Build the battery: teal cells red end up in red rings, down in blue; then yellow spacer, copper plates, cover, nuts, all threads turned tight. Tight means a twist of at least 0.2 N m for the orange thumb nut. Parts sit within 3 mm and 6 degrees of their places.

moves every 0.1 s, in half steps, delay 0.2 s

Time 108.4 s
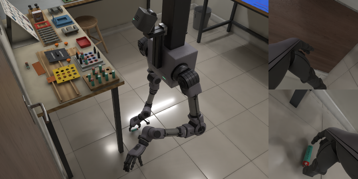C543 R485939585493599513405498468049t515503624i524589625m505544574r489540566l473538560e526818616 L488834434498578437580539546096t515512623i526395624m505394625r484394622l460398603e589815494

R500502500
hold
hold
R500500500500502500500
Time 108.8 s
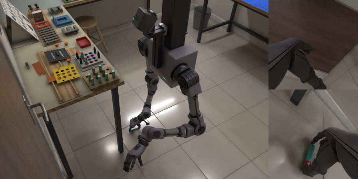C543 R485941585494599513405498468049t515503624i524589625m505544574r489540566l473538560e522819615 L488834434498578437580539546096t515512623i526395624m505394625r484394622l460398603e589815494

hold
hold
R498498501
R497498502
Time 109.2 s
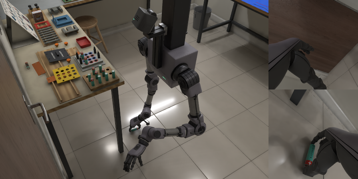C543 R485941586494599513405498469049t515503624i524589625m505544574r489540566l473538560e522819614 L488834434498578437580539546096t515512623i526395624m505394625r484394622l460398603e589815494

hold
hold
hold
hold
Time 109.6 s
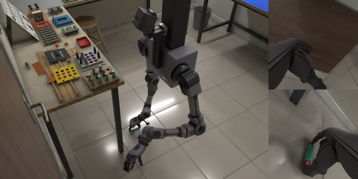C543 R484941586494599513405498469049t515503624i524589625m505544574r489540566l473538560e522819615 L488834434499578437580539546096t515512623i526395624m505394625r484394622l460398603e589815493

hold
hold
hold
hold
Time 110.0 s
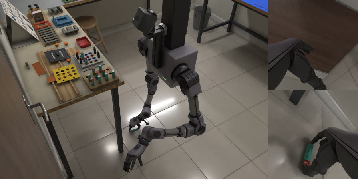C543 R484941586494599513405498469049t515503624i524589625m505544574r489540566l473538560e522819615 L488834434498578437580539546096t515512623i526395624m505394625r484394622l460398603e589815493

Rt500502500i500497500
Rt500505500i499494500
Rt500505500
Rt500505500i499494500
Rt500499500i500499500
Rt500504500i499495500m500500499l500500499
